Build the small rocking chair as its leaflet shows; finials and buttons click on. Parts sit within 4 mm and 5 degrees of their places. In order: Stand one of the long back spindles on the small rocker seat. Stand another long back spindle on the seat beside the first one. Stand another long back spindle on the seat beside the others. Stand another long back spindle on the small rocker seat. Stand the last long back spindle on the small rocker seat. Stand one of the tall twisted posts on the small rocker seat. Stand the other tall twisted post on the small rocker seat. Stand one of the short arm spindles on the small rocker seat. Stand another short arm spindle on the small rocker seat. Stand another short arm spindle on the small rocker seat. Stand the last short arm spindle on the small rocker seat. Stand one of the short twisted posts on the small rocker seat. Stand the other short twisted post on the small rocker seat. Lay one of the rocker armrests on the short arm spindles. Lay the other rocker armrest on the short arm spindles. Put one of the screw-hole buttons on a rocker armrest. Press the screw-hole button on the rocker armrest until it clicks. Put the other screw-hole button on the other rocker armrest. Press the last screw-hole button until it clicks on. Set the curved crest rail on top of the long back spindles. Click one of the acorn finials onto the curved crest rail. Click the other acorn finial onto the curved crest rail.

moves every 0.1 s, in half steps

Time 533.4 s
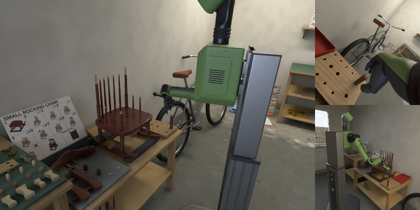C523 R522664616504600502532497595043t515518624i524576625m506576625r490540566e583610565

R548546540508498503500
R528538521506476503500
R511528509503464500500
R504526502500462500500
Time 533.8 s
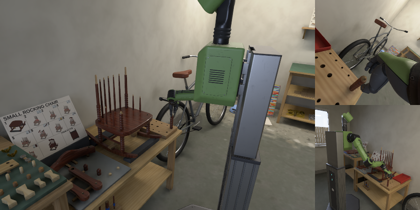C523 R531674623502600507522493597043t515518624i524576625m506576625r490540566e590607566

R501528499500462500500
R500532500500462500500
R500536500500462500500
R501540499501462501500
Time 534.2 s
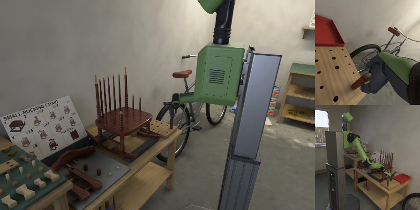C523 R531681623500600507493493600043t515518624i524576625m506576625r490540566e595607565

R501542499501464501500
R501540499500470500500
R500526500500482500500
hold
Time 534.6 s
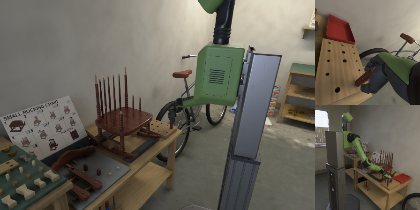C523 R531689623499600507472493596043t515518624i524576625m506576625r490540566e595608563

R500500500
hold
Rt500504500i500495500m500496500
Rt500505500m500495500
Rt500505500i500494500m500495500
